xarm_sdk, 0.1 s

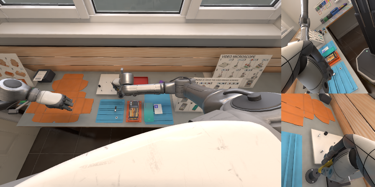R 605 13 102, 0 0 -100, 79 61 0, 4, tips 17 38 134, 26 58 135, 8 59 135, -11 38 70. L 451 300 273, -6 -16 -98, 31 94 -17, 0, tips 23 -48 87, 19 -52 135, 6 -47 80, -11 -44 71. Base. Head -18 60. Camera 120 -18 829, 47 -16 -87, -31 -95 0
right.set_servo_cartesian([604.5, 12.7, 102.3, -180.0, -0.2, 127.7])
right.set_gripper_position(37)
right.move_thumb(16.6, 38.2, 133.7)
right.move_index(25.9, 58.5, 135.0)
right.move_middle(7.7, 59.3, 135.5)
right.move_ring(-10.8, 37.9, 70.2)
left.set_servo_cartesian([451.5, 300.0, 272.7, -170.0, -0.2, 161.9])
left.set_gripper_position(0)
left.move_thumb(22.5, -47.8, 86.5)
left.move_index(18.8, -52.2, 134.7)
left.move_middle(6.2, -46.7, 79.9)
left.move_ring(-10.7, -43.5, 71.1)
base.move(0.0, 0.0, 0.0)
head.move(-18.1, 59.9)

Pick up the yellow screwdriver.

right.set_servo_cartesian([604.3, 13.0, 122.3, -179.9, -0.2, 127.7])
right.set_gripper_position(0)
right.move_thumb(19.6, 55.1, 127.6)
right.move_index(23.6, 49.7, 131.6)
right.move_middle(6.3, 47.9, 129.9)
right.move_ring(-10.8, 37.9, 70.3)
left.set_servo_cartesian([451.4, 300.0, 272.6, -170.0, -0.2, 161.9])
left.move_thumb(23.0, -47.8, 86.6)
left.move_index(18.2, -52.3, 134.8)
left.move_middle(6.2, -46.7, 79.8)
left.move_ring(-10.6, -43.5, 71.0)
head.move(-17.9, 59.9)
